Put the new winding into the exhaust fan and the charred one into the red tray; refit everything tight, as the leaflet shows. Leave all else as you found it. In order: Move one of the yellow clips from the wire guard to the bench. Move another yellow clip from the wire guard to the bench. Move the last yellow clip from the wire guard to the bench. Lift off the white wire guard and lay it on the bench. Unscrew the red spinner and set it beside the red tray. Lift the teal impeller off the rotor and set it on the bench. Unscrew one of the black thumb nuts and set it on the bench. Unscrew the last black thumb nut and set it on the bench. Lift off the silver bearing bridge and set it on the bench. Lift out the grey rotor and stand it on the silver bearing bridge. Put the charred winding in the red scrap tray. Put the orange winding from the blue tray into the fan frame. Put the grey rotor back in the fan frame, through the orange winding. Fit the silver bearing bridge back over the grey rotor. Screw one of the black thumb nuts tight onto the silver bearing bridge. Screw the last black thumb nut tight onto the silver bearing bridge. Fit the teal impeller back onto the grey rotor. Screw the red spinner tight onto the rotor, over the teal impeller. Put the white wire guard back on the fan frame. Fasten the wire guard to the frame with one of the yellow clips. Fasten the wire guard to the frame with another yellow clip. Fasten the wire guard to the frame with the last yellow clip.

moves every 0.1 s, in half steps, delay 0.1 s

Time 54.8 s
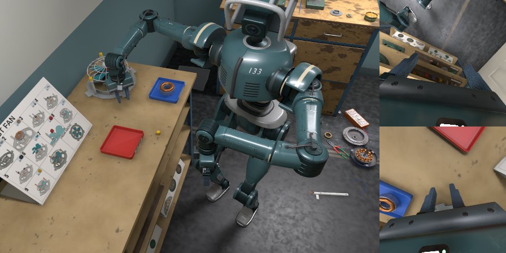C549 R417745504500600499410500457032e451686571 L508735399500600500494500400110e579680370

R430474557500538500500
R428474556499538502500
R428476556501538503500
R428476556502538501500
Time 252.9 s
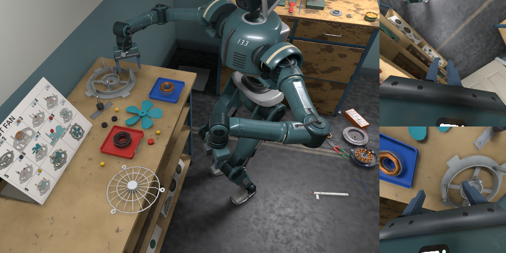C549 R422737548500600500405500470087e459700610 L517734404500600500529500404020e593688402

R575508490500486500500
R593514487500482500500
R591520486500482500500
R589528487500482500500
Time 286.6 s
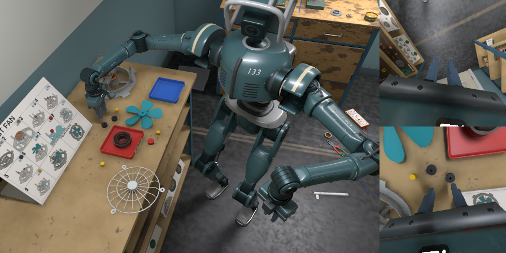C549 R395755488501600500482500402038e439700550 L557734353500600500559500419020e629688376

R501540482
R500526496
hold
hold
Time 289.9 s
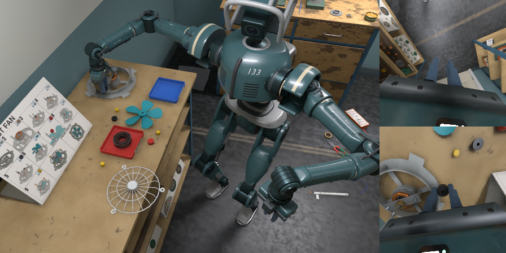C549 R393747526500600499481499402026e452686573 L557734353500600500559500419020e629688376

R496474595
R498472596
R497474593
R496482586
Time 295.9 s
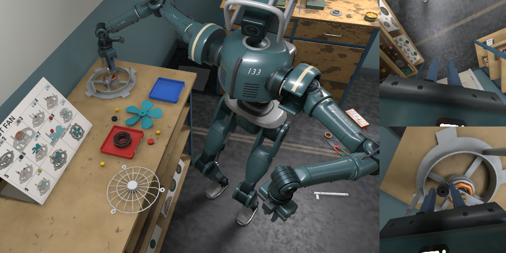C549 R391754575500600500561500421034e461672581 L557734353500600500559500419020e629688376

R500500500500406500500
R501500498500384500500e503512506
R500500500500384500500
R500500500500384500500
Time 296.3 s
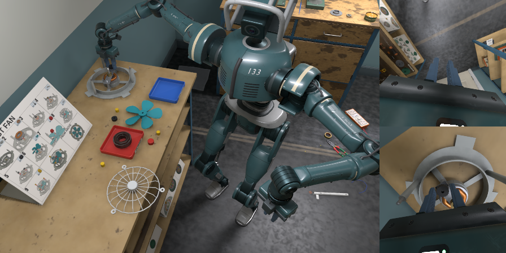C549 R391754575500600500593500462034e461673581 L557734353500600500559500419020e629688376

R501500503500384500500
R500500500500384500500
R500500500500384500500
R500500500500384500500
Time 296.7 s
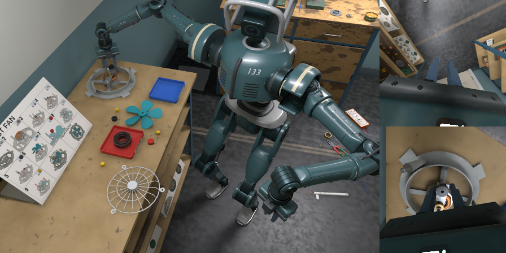C549 R391754575500600500590500543034e462674582 L557734353500600500559500419020e629688376

R500500500500384500500
R500500500502384501500e504506505
R500500500502384501500
R500500500500384500500
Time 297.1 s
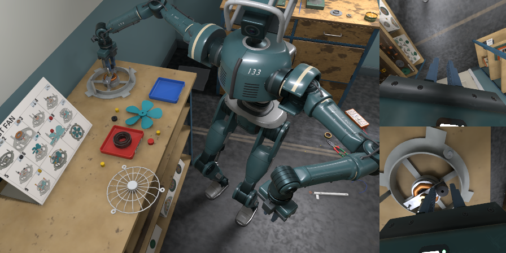C549 R391754575500600500529500596034e462675582 L557734353500600500559500419020e629689376

R500500500501384498500
R500500500501384498500
R500500500500384500500
R500500500500384500500e506508506
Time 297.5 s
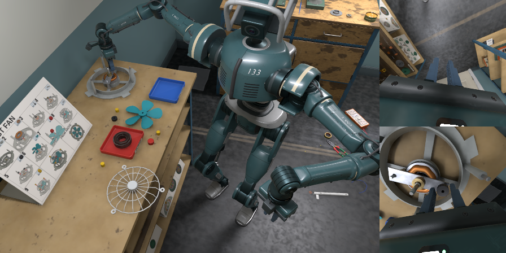C549 R391754575500600500448499586034e462675582 L557734353500600500559500419020e629689376

R500500500500384500500
R500500500501382498500
R500500500501382498500
R498500499500384500500
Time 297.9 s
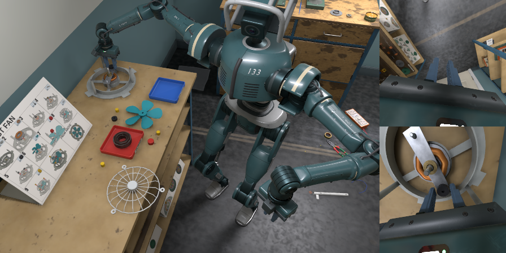C549 R391754575499600500402499519034e463677583 L557734353500600500559500419020e629688376

R500500500500384500500
R500500500500384500500
R500500500501384498500
R500500500501384498500e501512503
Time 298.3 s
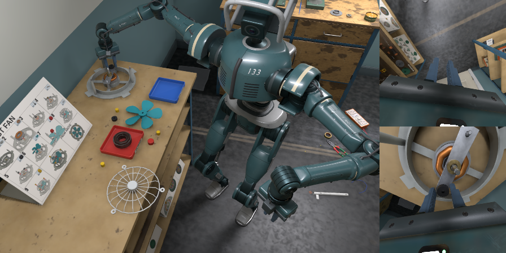C549 R391754575499600500420499440034e463677583 L557734353500600500559500419020e629688376

R500500500500392500500
R500500500500430500500
R502500501500472500500
R500500500
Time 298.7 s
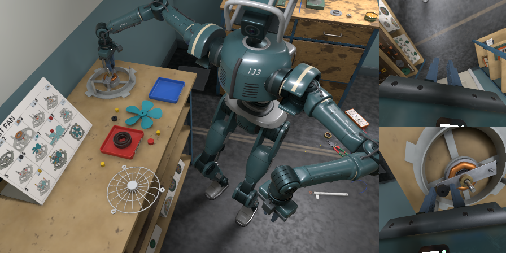C549 R391754575499600500478500402034e463678584 L557734353500600500559500419020e629688376

R499500502500500500466
hold
R500500500
hold
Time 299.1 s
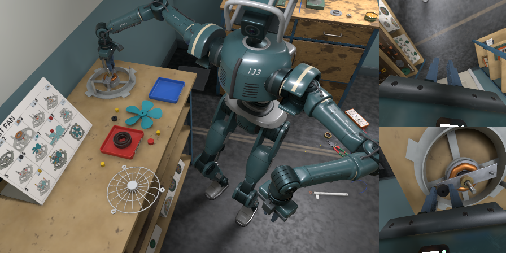C549 R391754575499600500481500402027e463678584 L557734353500600500559500419020e629688376

hold
hold
R500500500500546500500
R500500500500594500500
R500500500500616500500
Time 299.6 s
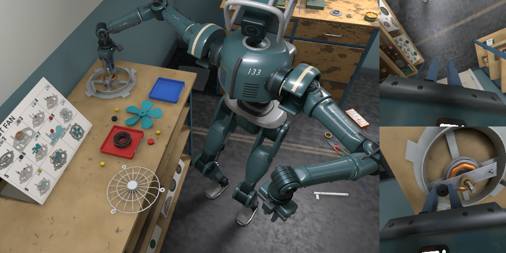C549 R391754575499600500470500405026e463678584 L557734353500600500559500419020e629688376

R500500500500616500500
R500500500500616500500
R502500501500616500500
R502500501499616502500e501502503
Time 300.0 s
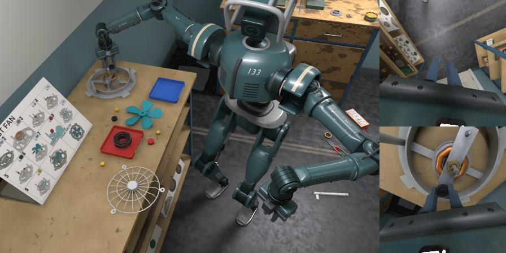C549 R391754575500600500409500458026e463677583 L557734353500600500559500419020e629688376

R502500501499616502500
R500500500499618502500
R502500501499616502500
R502500501499616502500
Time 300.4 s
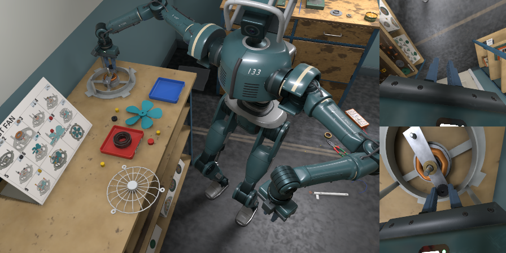C549 R391754575500600500408500539026e462677583 L557734353500600500559500419020e629688376

R502500501500616500500
R502500501500618500500
R502500501500616500500e502500501
R502500501500616500500
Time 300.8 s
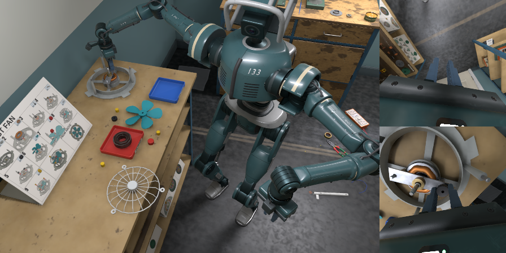C549 R391754575500600500467500594026e462675582 L557734353500600500559500419020e629688376

R502500501500616500500
R502500501500618500500
R502500501500616500500
R502500501500616500500
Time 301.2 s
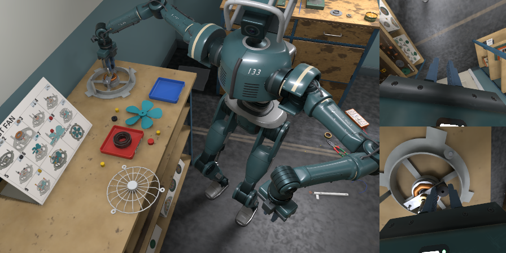C549 R391754575500600500548500588026e462675582 L557734353500600500559500419020e629688376

R502500501500616500500
R502500501500618500500e500498500
R502500501500616500500
R500500500500616500500
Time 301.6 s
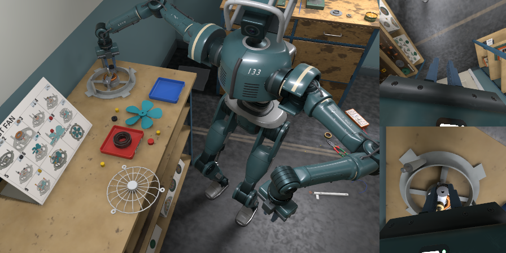C549 R391754575500600500597500524026e462674582 L557734353500600500559500419020e629688376

R500500500502616501500
R500500500502618501500
R502500501500610500510
R502500501500570500508
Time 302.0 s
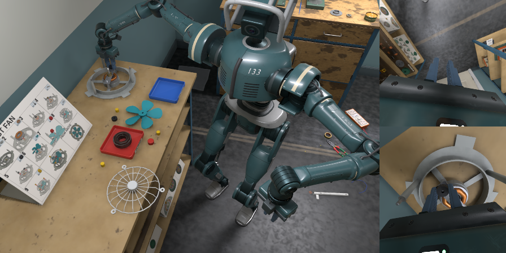C549 R391754575500600500583500444026e461672581 L557734353500600500559500419020e629688376

R500500500
R499500497502504501500
hold
R500500500
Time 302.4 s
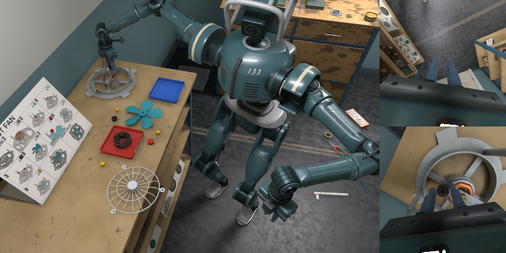C549 R391754575500600500561500421034e461672581 L557734353500600500559500419020e629688376

hold
hold
hold
R500500500500454500500e504508505
R500500500500408500500
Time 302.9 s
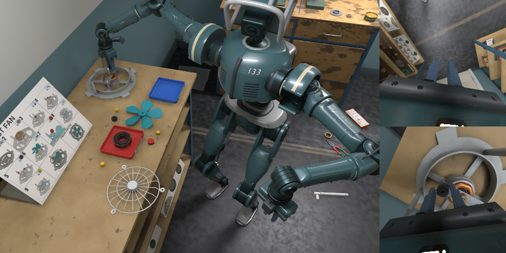C549 R391754575500600500563500422034e461671581 L557734353500600500559500419020e629688376

R500500500500384500500
R500500500500384500500
R500500500501384498500
R500500500501384498500
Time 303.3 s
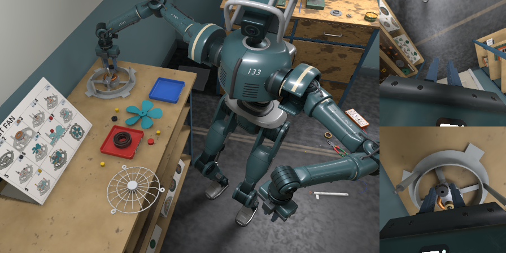C549 R391754575499600500600500492034e462673581 L557734353500600500559500419020e629689376

R500500500500384500500
R500500500500384500500e503512506
R500500500500382500500
R498500499500382500500
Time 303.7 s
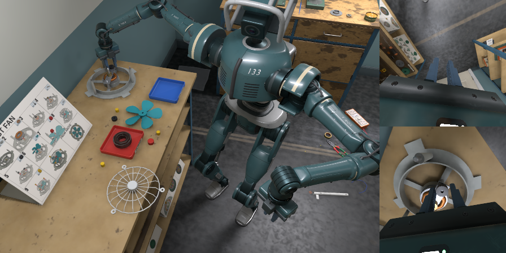C549 R391754575500600500573500569034e462674582 L557734353500600500559500419020e629688376

R499500502500384500500
R500500500500384500500
R500500500500384500500
R500500500500384500500
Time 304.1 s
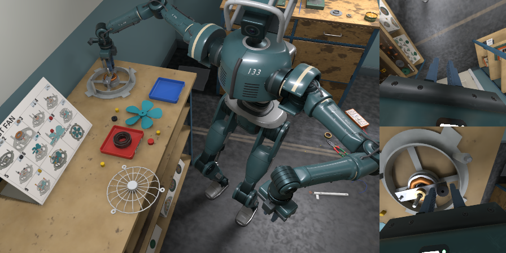C549 R391754575500600500498500600034e462675582 L557734353500600500559500419020e629688376

R500500500500384500500
R500500500502384501500
R500500500502384501500e502506504
R500500500501384498500
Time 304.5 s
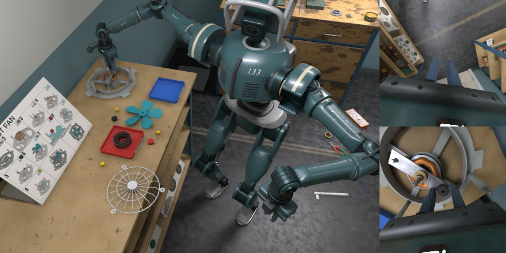C549 R391754575499600500424499565034e462675583 L557734353500600500559500419020e629688376

R500500500501384498500
R500500500500384500500
R500500500500382500500
R500500500500382500500e502508504
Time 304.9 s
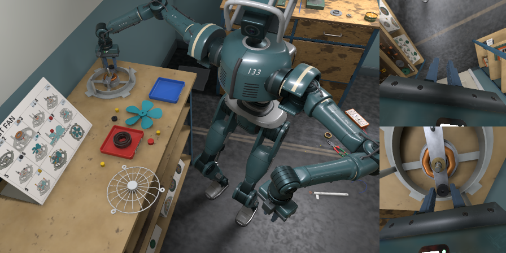C549 R391754575499600500401499488034e463676583 L557734353500600500559500419020e629688376

R500500500501384498500
R500500500501384498500
R500500500501384498500
R500500500500392500500
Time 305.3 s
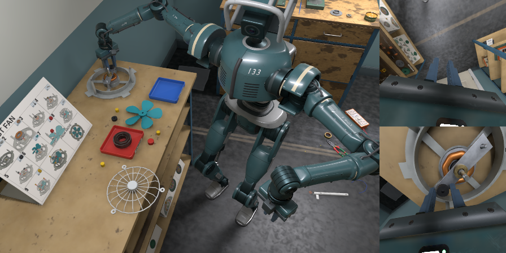C549 R391754575500600500443500418034e463678583 L557734353500600500559500419020e629688376

R500500500500430500500
R500500500500472500500
hold
R500500500500500500466
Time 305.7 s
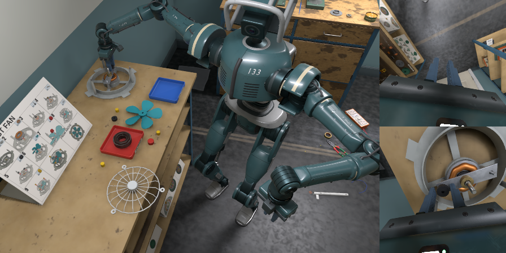C549 R391754575500600500481500402034e463678583 L557734353500600500559500419020e629688376

hold
hold
hold
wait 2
R500500500500546500500
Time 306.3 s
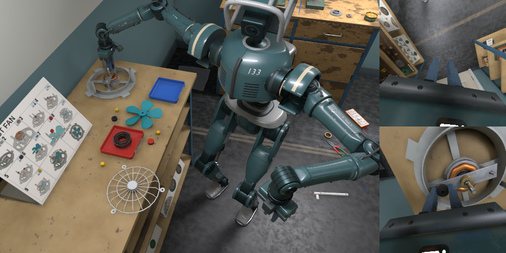C549 R391754575500600500481500402026e463678583 L557734353500600500559500419020e629688376

R500500500500594500500e500502500
R500500500500616500500
R500500500499616502500
R500500500499616502500
